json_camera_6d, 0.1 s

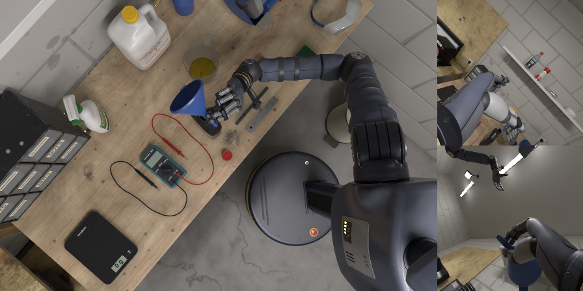R -24 -80 885, -84 51 -16, 37 34 -86, 14, tips 16 31 124, 24 59 125, 6 60 125, -10 42 57, -22 41 52. L 92 286 491, -15 -98 15, 99 -13 9, 96, tips 15 12 123, 21 -106 124, 4 -106 125, -13 -107 122, -28 -104 102. Camera 1198, 1 -7 -100
{"right": {"position": [-0.024, -0.080, 0.885], "rotation": [0.389, 0.786, 0.481, 0.371, 0.344, -0.863], "gripper": 0.014, "thumb": [0.016, 0.031, 0.124], "index": [0.024, 0.059, 0.125], "middle": [0.006, 0.060, 0.125], "ring": [-0.010, 0.042, 0.057], "little": [-0.022, 0.041, 0.052]}, "left": {"position": [0.092, 0.286, 0.491], "rotation": [0.069, -0.160, -0.985, 0.987, -0.133, 0.091], "gripper": 0.096, "thumb": [0.015, 0.012, 0.123], "index": [0.021, -0.106, 0.124], "middle": [0.004, -0.106, 0.125], "ring": [-0.013, -0.107, 0.122], "little": [-0.028, -0.104, 0.102]}}

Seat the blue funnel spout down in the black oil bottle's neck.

{"right": {"position": [-0.026, -0.087, 0.891], "rotation": [0.281, 0.742, 0.608, 0.425, 0.472, -0.772], "gripper": 0.000, "thumb": [0.015, 0.038, 0.123], "index": [0.023, 0.056, 0.124], "middle": [0.006, 0.057, 0.124], "ring": [-0.011, 0.043, 0.057], "little": [-0.021, 0.041, 0.052]}, "left": {"position": [0.092, 0.286, 0.491], "rotation": [0.069, -0.160, -0.985, 0.987, -0.133, 0.091], "gripper": 0.096, "thumb": [0.015, 0.012, 0.123], "index": [0.021, -0.106, 0.124], "middle": [0.004, -0.106, 0.125], "ring": [-0.013, -0.107, 0.122], "little": [-0.028, -0.104, 0.102]}}
